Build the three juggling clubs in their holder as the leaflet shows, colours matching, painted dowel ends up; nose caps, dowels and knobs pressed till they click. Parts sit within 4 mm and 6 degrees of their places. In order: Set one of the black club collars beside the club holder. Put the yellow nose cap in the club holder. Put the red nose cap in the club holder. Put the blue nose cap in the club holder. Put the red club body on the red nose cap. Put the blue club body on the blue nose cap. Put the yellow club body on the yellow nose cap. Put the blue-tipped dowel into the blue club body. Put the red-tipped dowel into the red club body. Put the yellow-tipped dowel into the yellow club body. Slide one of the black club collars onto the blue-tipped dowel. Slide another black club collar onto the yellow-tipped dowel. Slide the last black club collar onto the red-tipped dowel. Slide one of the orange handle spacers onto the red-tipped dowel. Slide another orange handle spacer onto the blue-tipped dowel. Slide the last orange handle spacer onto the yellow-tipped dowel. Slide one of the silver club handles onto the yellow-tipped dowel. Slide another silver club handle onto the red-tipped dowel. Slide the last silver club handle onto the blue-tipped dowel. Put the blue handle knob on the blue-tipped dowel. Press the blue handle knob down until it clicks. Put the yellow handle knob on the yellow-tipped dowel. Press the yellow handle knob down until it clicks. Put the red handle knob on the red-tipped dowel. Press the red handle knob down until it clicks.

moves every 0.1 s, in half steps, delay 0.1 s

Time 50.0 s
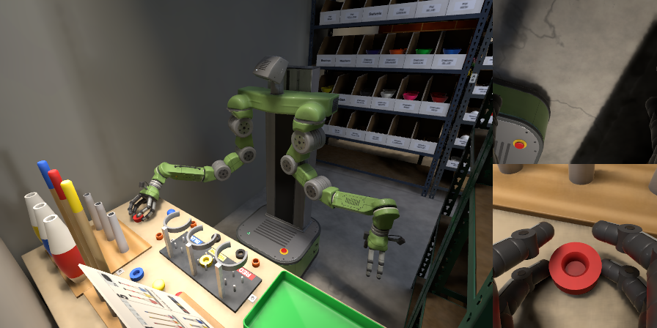C527 R363682479464547419409500541025t518478645i518520645m482528647r482472647e456670557 L617712428500600500466500406126t518574647i518426647m482426647r482574647e575663491

R513452494r500503500
R532436480500496500500m500496500r500504500
R555430466500492500500
R568430458500490500500m500495499r500505499
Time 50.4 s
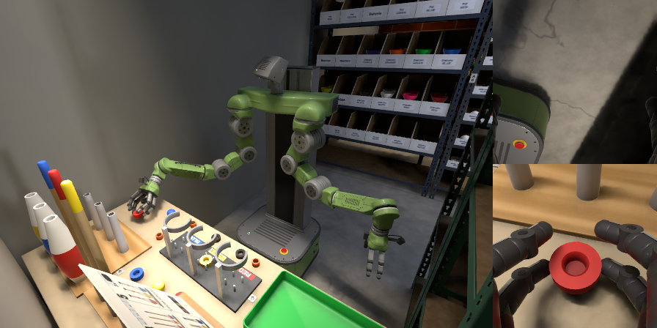C527 R369672476465547419408500539034t518475646i518525647m482529647r482471647e458667556 L617712429500600500466500406126t518574647i518426647m482426647r482574647e575663491

R574434455500490500500m500494499r500506499
R577436453499490498500r500507499
R577438453499488498500m500493499
R579442452500488500500r500508498
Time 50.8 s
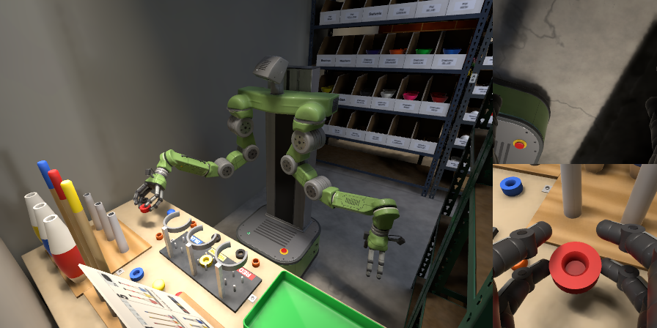C527 R385657466471547417406500533035t518474646i518525647m482528647r482472647e462663553 L617712428500600500466500406126t518574647i518426647m482426647r482574647e575663491

R580444454500490500500m500492498
R582446453500492500500m500491498r500508498
R584448452500492500500r500509498
R585454452499492498500
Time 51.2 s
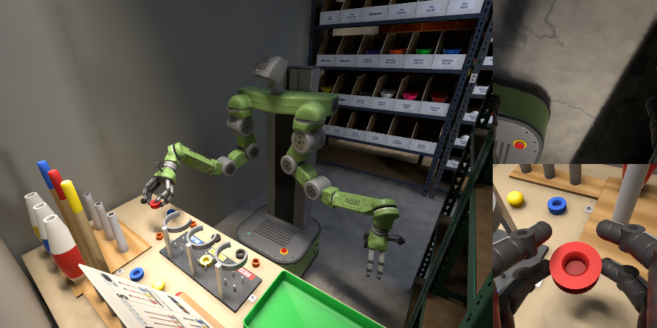C527 R403646455476547415404500527035t518474646i518525647m482528647r482472647e466660549 L617712428500600500466500406126t518574647i518426647m482426647r482574647e575663491

R586458453499492498500m500490498r500510497
R589462454500494500500
R593466454500494500500m500489497
R595474453r500511497
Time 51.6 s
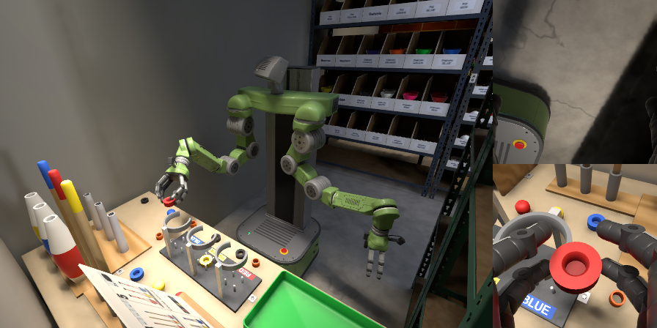C527 R422637444480547414403500522035t518474646i518525647m482528647r482472647e470656545 L617712428500600500466500406126t518574647i518426647m482426647r482574647e575663491

R596484455m500488497
R598496459m500488497
R600510462500502500500r500512497
R599526465500504500500m500487497
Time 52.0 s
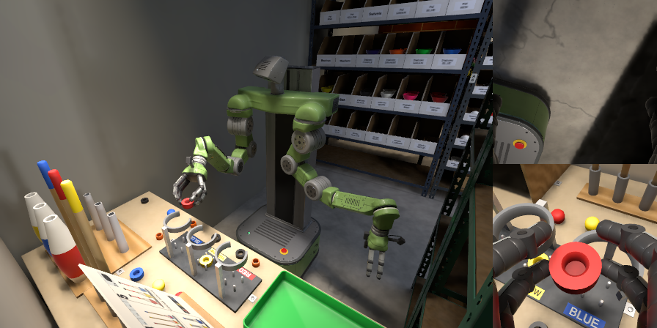C527 R444635434481547414402500522035t518474646i518525647m482528647r482472647e478656542 L617712428500600500466500406126t518574647i518426647m482426647r482574647e575663491

R596538469497504499500r500513497
R591548471497504499500m500486497
R587556473500506500500m500486496r500514497
R583562470
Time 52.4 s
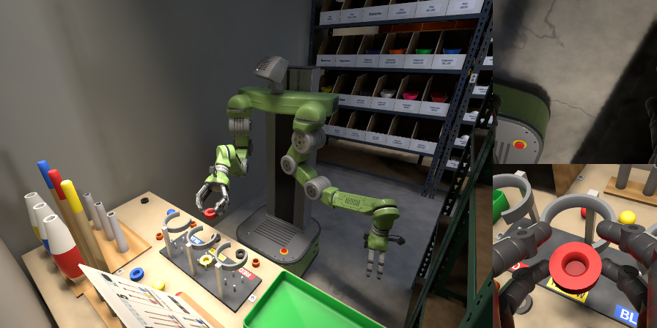C527 R464644427478547415403500526035t518474646i518525647m482528647r482472647e485660542 L617712428500600500466500406126t518574647i518426647m482426647r482574647e575663491

R577566467m500485496r500515496
R564566453
R551562437497502499500
R530552421497506499500m500485496r500516496
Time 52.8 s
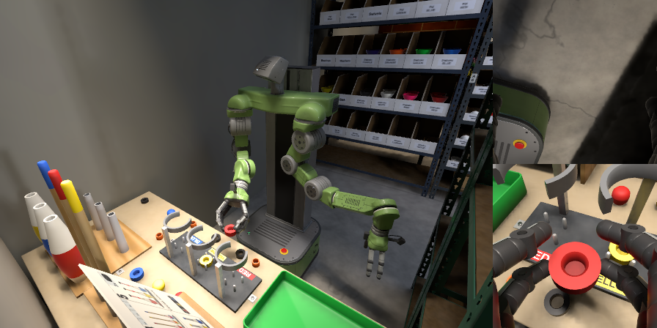C527 R480659417476547415404500527035t518474646i518525647m482527647r482472647e490663538 L617712428500600500466500406126t518574647i518426647m482426647r482574647e575663491

R511544408500510500500
R496534406500512500500m500484496r500517495
R490528411500514500500
R489520427497514499500r500518495
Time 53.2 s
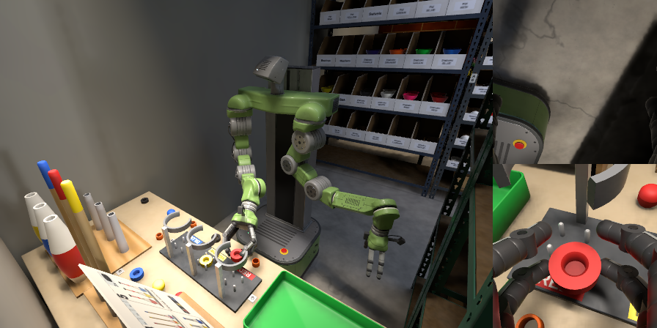C527 R482668397469548418406500535035t518474646i518525647m482527647r482472647e493658520 L617712428500600500466500406126t518574647i518426647m482426647r482574647e574663491

R490512447497510499500m500483496
R491504473m500483495r500518495
R494498492500502500500r500519495
Rm500482495
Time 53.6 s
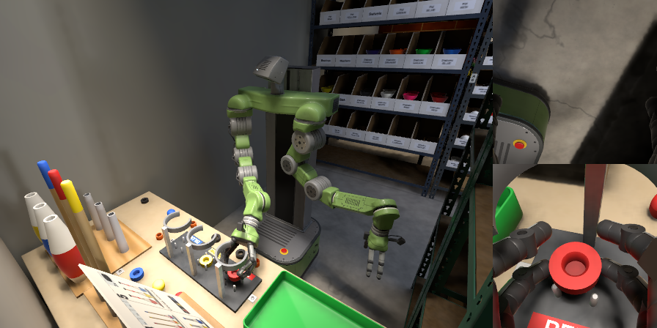C527 R480671387464547420409500541035t518474646i518525647m482527647r482472647e494655513 L617712428500600500466500406126t518574647i518426647m482426647r482574647e574663491

hold
Rr500520494
Rm500481495
R497496504
R495496504m500481494
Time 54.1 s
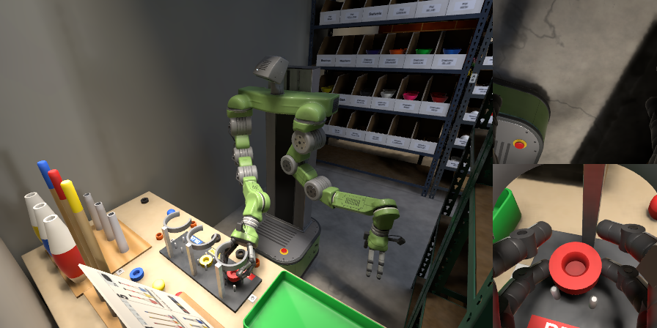C527 R480671387464547420409500541035t518474646i518525647m482527647r482473647e494655513 L617712428500600500466500406126t518574647i518426647m482426647r482574647e575663491

Rm500480494r500521494
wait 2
Rm500479494r500522493
R498500501
R498504501
R501508502m500478493r500523493
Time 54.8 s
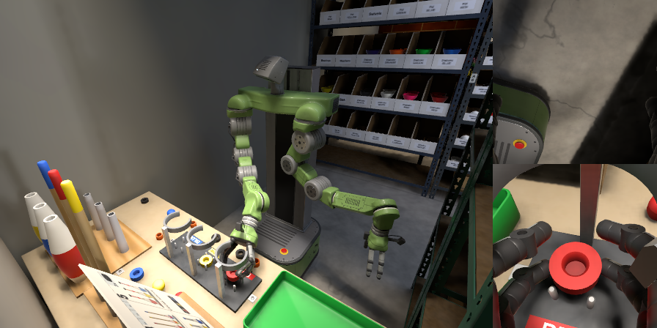C527 R480671387464547420409500541035t518474646i518525647m482527647r482473647e493655513 L617712428500600500466500406126t518574647i518426647m482426647r482574647e575663491

R501514502
R499522503
R499526503
R501524502m500477493r500524492
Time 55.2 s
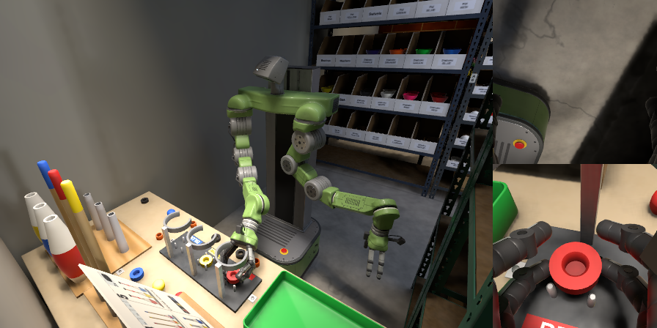C527 R480675387464547420409500541035t518474646i518525647m482527647r482473647e493657514 L617712428500600500466500406126t518574647i518426647m482426647r482574647e575663491

R501512502
Rm500477492
R499500503m500476492
Rr500525492
